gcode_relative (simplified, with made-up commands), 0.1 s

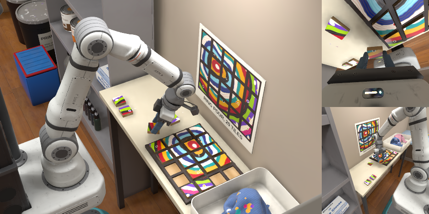R 408 -30 865, -35 26 -90, -58 -82 -1, 43. Camera -172 -1079 2057, 37 64 -68, 87 -50 0

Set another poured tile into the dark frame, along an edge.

G91 G1 X-3.0 Y-24.2 Z-0.1 A-0.1 B-0.1 C4.8 S32.8
